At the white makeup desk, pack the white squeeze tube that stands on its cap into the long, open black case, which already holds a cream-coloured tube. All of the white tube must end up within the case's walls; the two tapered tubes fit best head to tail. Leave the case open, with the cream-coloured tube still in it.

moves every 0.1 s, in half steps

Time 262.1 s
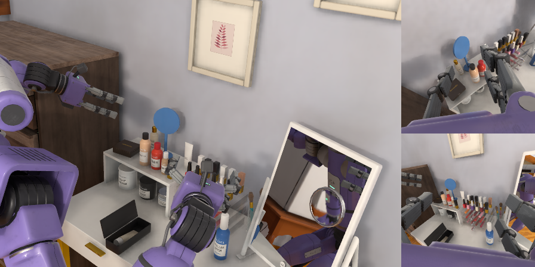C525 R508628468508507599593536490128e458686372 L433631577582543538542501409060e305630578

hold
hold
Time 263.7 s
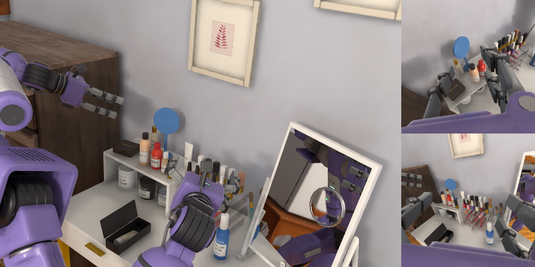C525 R508628468508507599593536490128e458687372 L433631577582543539542501409060e300604571

Le500480493
Le500480493
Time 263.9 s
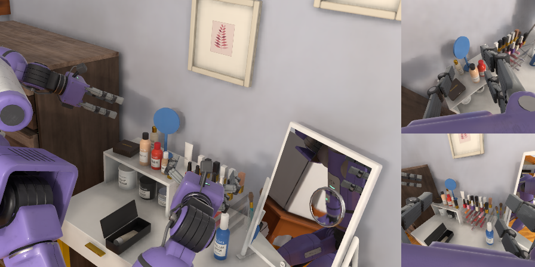C525 R508628468508507599593536490128e458687372 L433631577582543539542501409060e300601571

Le503482494
Le500478493
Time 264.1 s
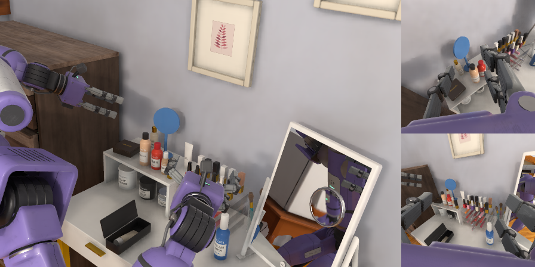C525 R508628468508507599593536490128e459687372 L433631577582543539542501409060e300599570

hold
Le500480493
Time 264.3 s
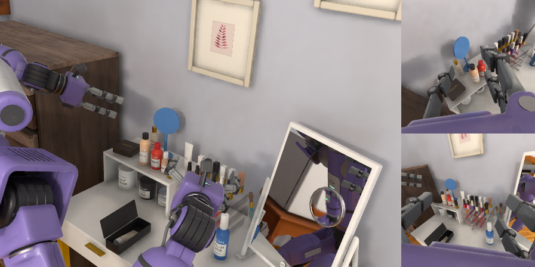C525 R508628468508507599593536490128e459687372 L432631577582543538542501409060e300598569

Le502476492
Le502476492
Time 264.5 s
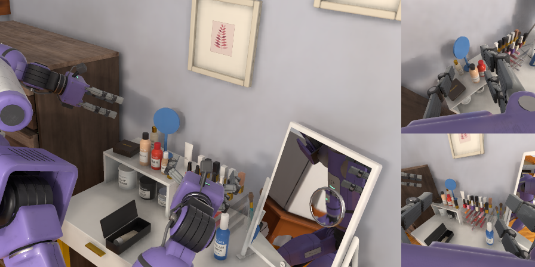C525 R508628468508507599593536490128e459687372 L433631577582543538542501409060e300595568

Le505480493
hold
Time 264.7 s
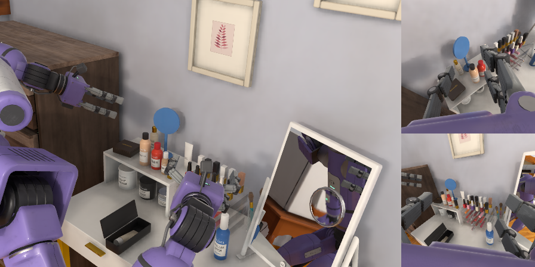C525 R508628468508507599593536490128e458687372 L433631577582543538542501409060e300593568

hold
hold
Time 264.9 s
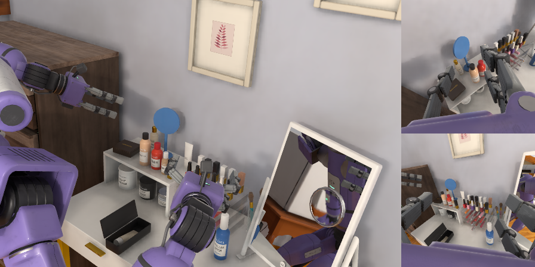C525 R508628468508507599593536490128e459687372 L433631577582543538542501409060e300592568

L528506500499494503500
L558512501498490504500e584474530
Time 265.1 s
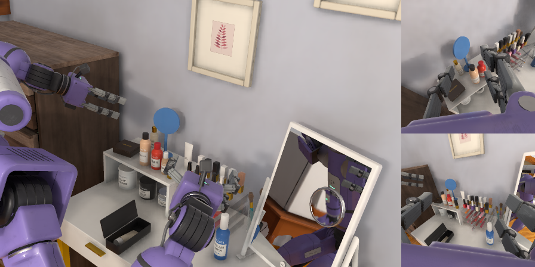C525 R508628468508507599593536490128e459687372 L436632577580544541544501410060e303591569

L582520498499484505500e619484542
L591528498497478506500e644494541
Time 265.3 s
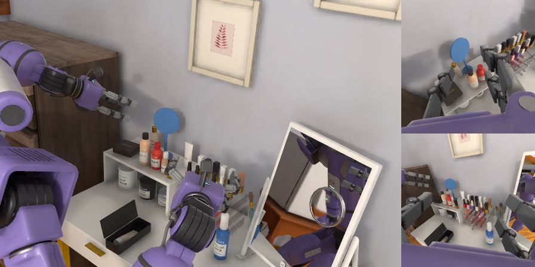C525 R508628468508507599593536490128e459687372 L443634577577546544549502413060e316589573

L596536495494474506500e661488526
L599542495494470506500e669486508
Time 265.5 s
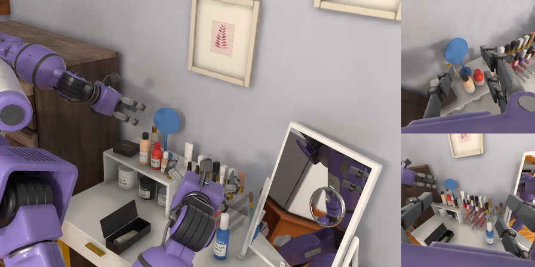C525 R508628468508507599593536490128e459687372 L454638577572549550557501418060e334588577

L599546495495470507500e667494493
L597552496493470508500e659510483
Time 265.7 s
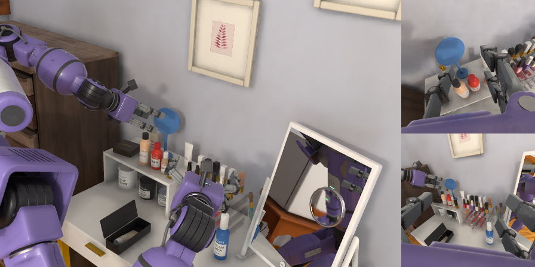C525 R508628468508507599593536490128e459687372 L468644577562553558568501427060e352587576

L592556499494472506500e644520476
L587560502493476504500e625528471
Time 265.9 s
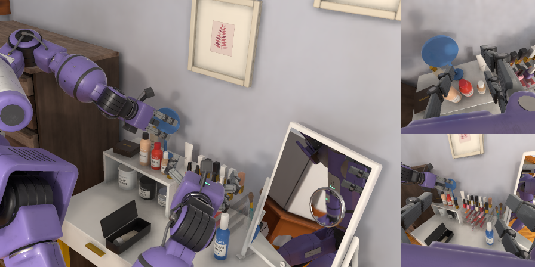C525 R508628468508507599593536490128e459686372 L478651577554556563575501434060e368589574

L577558506495484503500
L566552506498490501500
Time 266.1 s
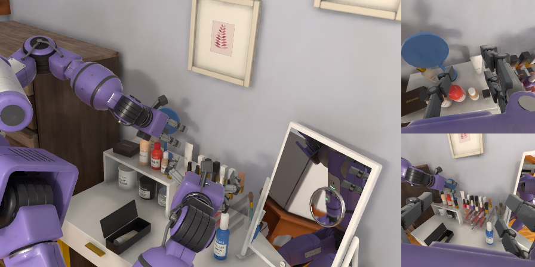C525 R508628468508507599593536490128e459687372 L486657577550558565579500439060e380593571

L549544508
L537534508
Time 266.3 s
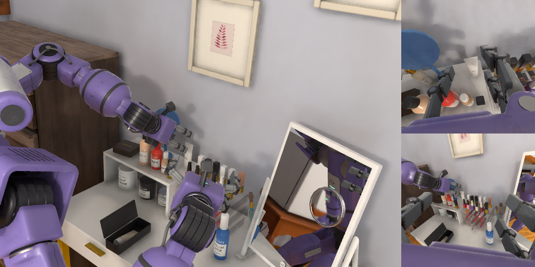C525 R508628468508507599593536490128e459687372 L491662578549558565580500440060e387597569

L520518507500500500500
hold
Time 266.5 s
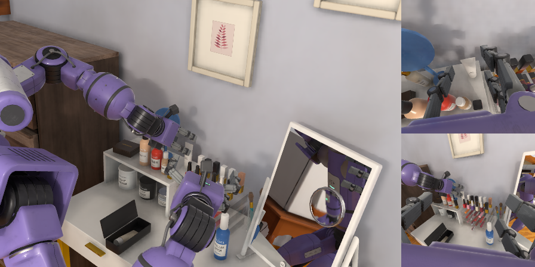C525 R508628468508507599593536490128e459687372 L493663579549558566580501440060e389599568

hold
hold
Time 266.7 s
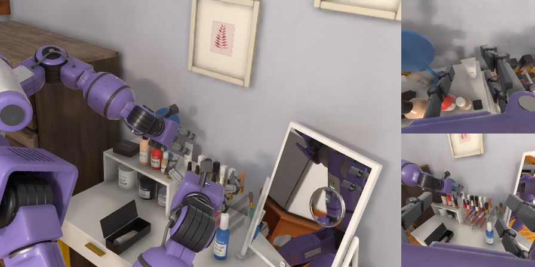C525 R508628468508507599593536490128e459687372 L493663579549558565580500440060e389599568

hold
hold
L509516511
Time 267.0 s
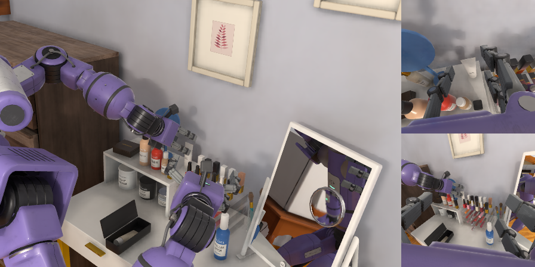C525 R508628468508507599593536490128e459687372 L493663579549558565580500440060e389599568

L519534524500502500500e512522500
L523546531e513526499
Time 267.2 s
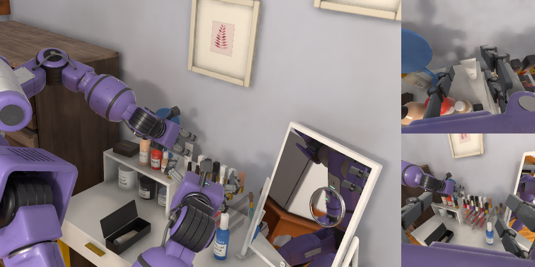C525 R508628468508507599593536490128e458687372 L495667581549558565580500440060e390602568

L523546531501502497500
L520542526
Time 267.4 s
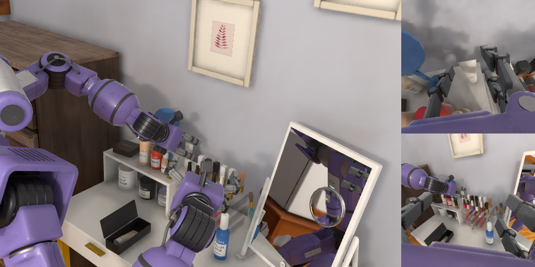C525 R508628468508507599593536490128e458687372 L497672585550557565579500439060e392605568

L515528521500502500500
L509516511
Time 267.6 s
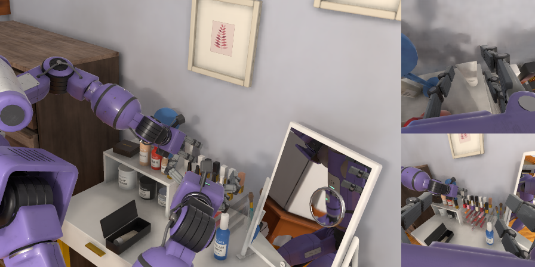C525 R508628468508507599593536490128e459687372 L499675587550557565579500439060e393608568

hold
hold
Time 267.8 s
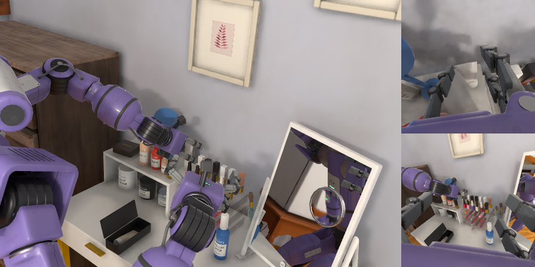C525 R508628468508507599593536490128e459687372 L500676588550557565579500438060e393609568

L498500501500500500467
hold
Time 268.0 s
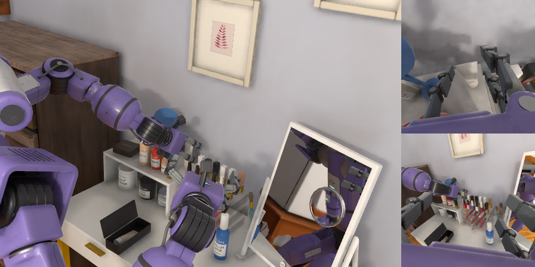C525 R508628468508507599593536490128e459687372 L499676588550557565579500438060e393609568

hold
hold
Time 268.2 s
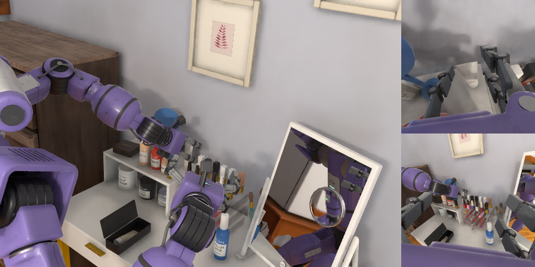C525 R508628468508507599593536490128e459687372 L499676588550557565579500438060e393609568

hold
hold
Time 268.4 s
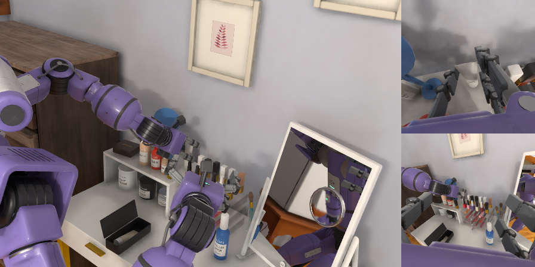C525 R508628468508507599593536490128e459687372 L499676588550557565579500438040e393609568

hold
hold
hold
L500500500500500500497
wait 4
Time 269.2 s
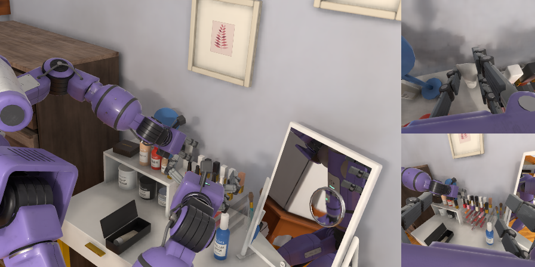C525 R508628468508507599593536490128e459687372 L499676588550557565579500438029e393609568

hold
hold
L500500500500500500525
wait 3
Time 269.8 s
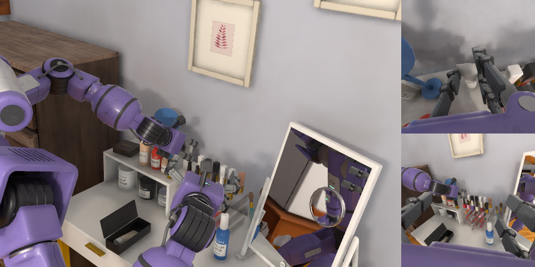C525 R508628468508507599593536490128e459687372 L499676588550557565579500438030e393609568

hold
hold
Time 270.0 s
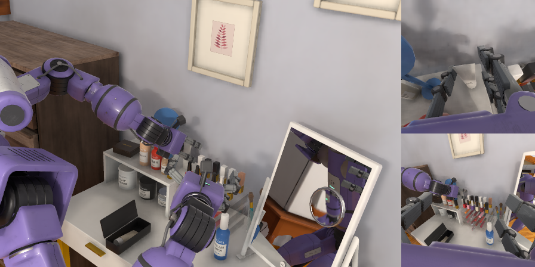C525 R508628468508507599593536490128e459687372 L499676588550557565579500438055e393609568

hold
hold
L497502499
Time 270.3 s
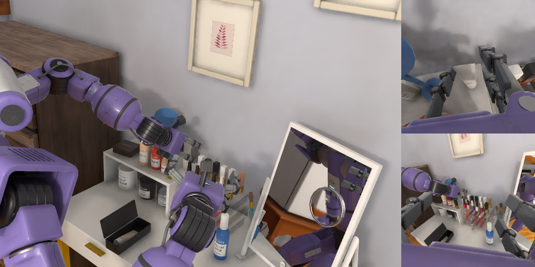C525 R508628468508507599593536490128e459687372 L499676588550557565579500438055e393609568

L494506501
L495508503
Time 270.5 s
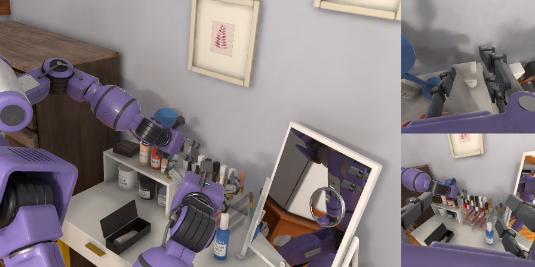C525 R508628468508507599593536490128e459687372 L499676588550557565579500438055e392609568

hold
hold
hold
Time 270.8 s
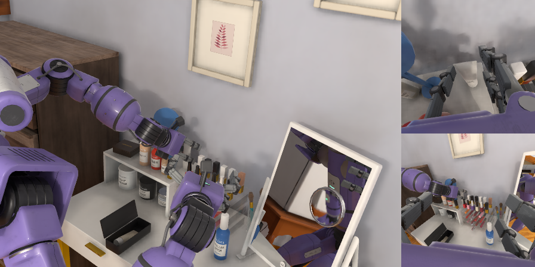C525 R508628468508507599593536490128e459687372 L499677588550557565579500438055e392609569

L497500499499506498500
L496500498499512498473
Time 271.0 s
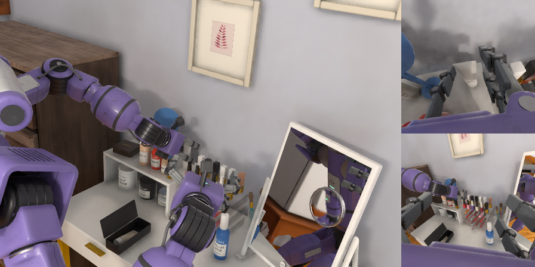C525 R508628468508507599593536490128e459687372 L498677588552557564578500437055e391609569

hold
hold
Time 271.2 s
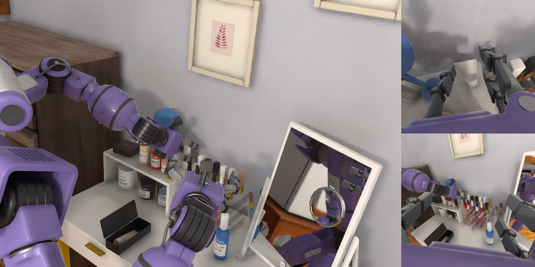C525 R508628468508507599593536490128e459687372 L498677588554557562575499434055e390609570

hold
hold
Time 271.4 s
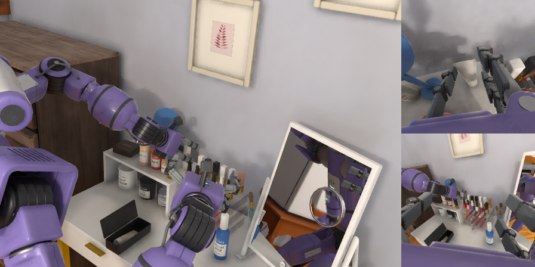C525 R508628468508507599593536490128e459687372 L498677588554557562575499434041e390609570

hold
hold
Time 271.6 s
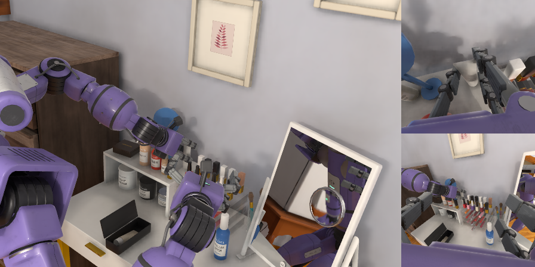C525 R508628468508507599593536490128e459687372 L498677588554557562575499434032e390609570

hold
L500500500500500500493
hold
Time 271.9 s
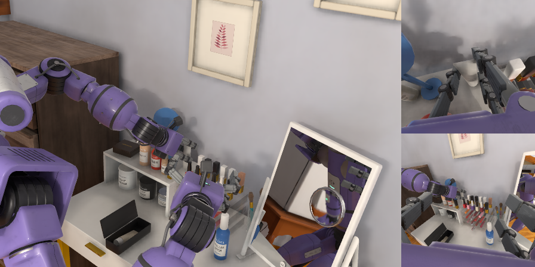C525 R508628468508507599593536490128e459687372 L498677588554557562575499434032e390609570

hold
hold
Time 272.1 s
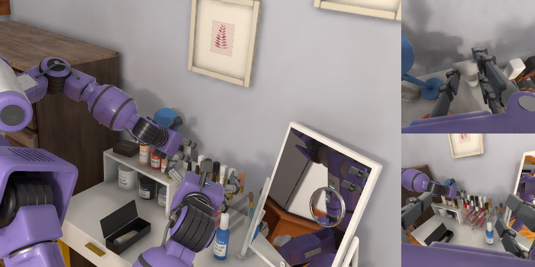C525 R508628468508507599593536490128e459687372 L498677588554557562575499434032e390609570

hold
hold
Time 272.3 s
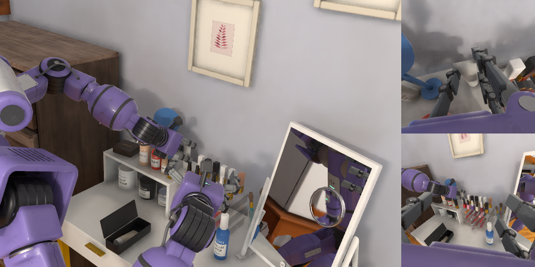C525 R508628468508507599593536490128e459687372 L498677588554557562575499434032e390609570

L499468498e496478498
L498438497501502502500e486454496
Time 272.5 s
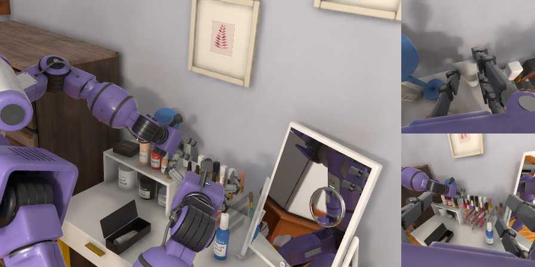C525 R508628468508507599593536490128e458687372 L498672588554557562575499434032e389608570

L497420495503510512500
L494424494504518527500
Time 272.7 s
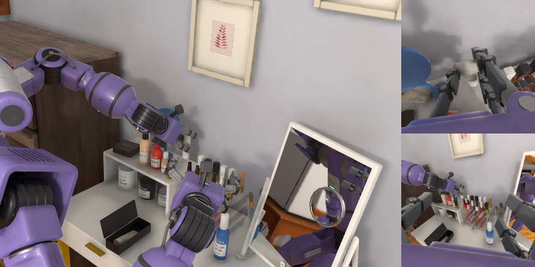C525 R508628468508507599593536490128e459687372 L497664587553560560572505431032e387601570

L494422490507526540500
L489432481509534548500
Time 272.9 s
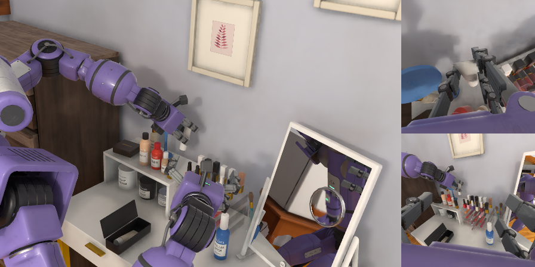C525 R508628468508507599593536490128e459687372 L496656586549567556561519423032e386594568

L480440470509540548500
L473452458511544547500
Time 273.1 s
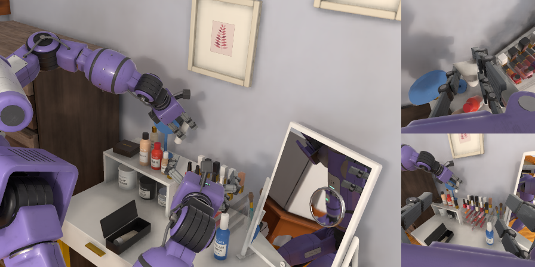C525 R508628468508507599593536490128e459687372 L494650582545573551544531416032e385588566

L465470448510546545500e488456484
L460486440511548542500e488466488
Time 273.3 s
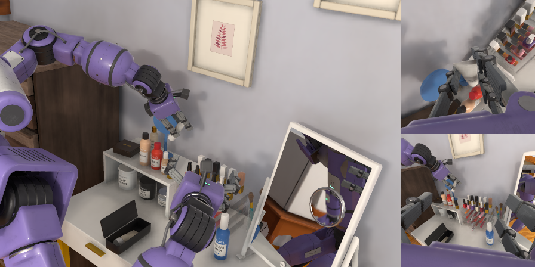C525 R508628468508507599593536490128e459687372 L490647576541578546522540411032e384583564

L458498436513550541500e489476493
L458510436512550540500
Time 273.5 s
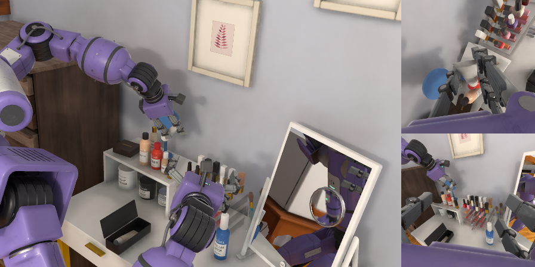C525 R508628468508507599593536490128e459687372 L486647568538582542498546411032e382581563

L459516438512552537500
L458522439513554534500
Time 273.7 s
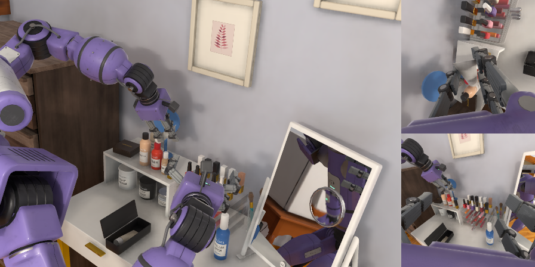C525 R508628468508507599593536490128e459687372 L481649561535585539475549416032e381579563

L458526439513556534500
L459530438514556531500
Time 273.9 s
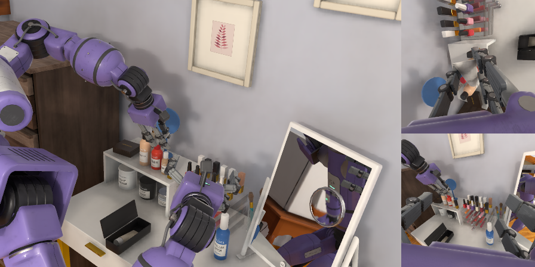C525 R508628468508507599593536490128e459687372 L476651555532587536452548427032e380579563

L462536439513556530500e502496496
L462542443511556531500e507500496
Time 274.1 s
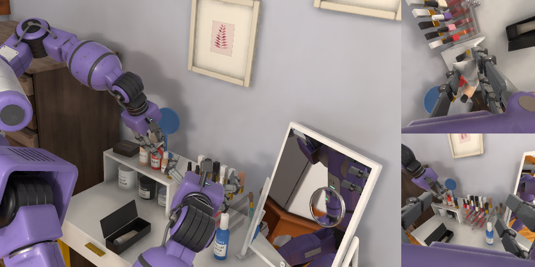C525 R508628468508507599593536490128e459687372 L472656548530589534432545442032e380578563

L465546448508556530500e511508498
L469550451507558528500e513512499
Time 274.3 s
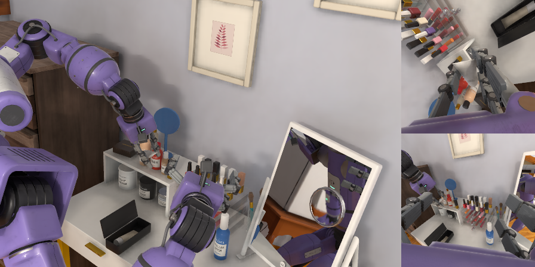C525 R508628468508507599593536490128e459687372 L468661542527591531417538460032e381579562

L470554453504558527500
L470558457503558529500
